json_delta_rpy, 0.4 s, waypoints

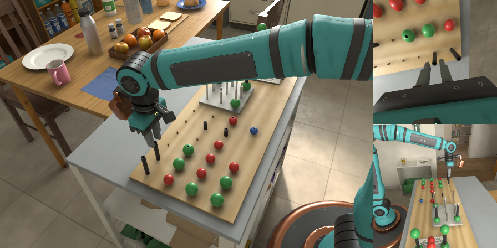R 670 80 100, 0 0 -100, 0 100 0, 23. Camera 288 502 689, 39 -61 -69, -88 -47 -7

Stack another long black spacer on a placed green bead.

{"arm": {"position": {"x": 0.1, "y": -0.3, "z": -33.1}}}
